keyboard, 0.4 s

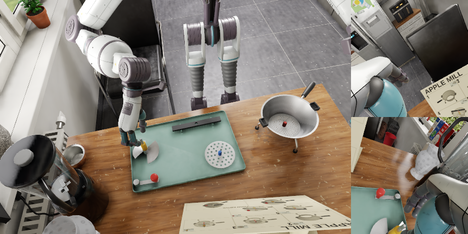R -229 744 465, 0 100 0, -43 0 -90, 36, tips 21 30 153, 34 86 155, 9 86 154. L 346 470 222, 0 100 0, -8 0 100, 119, tips 22 14 152, 30 -130 154, 6 -130 154. Camera 1645, -10 81 58, 99 12 0

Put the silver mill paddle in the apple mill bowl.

R> f34 e1
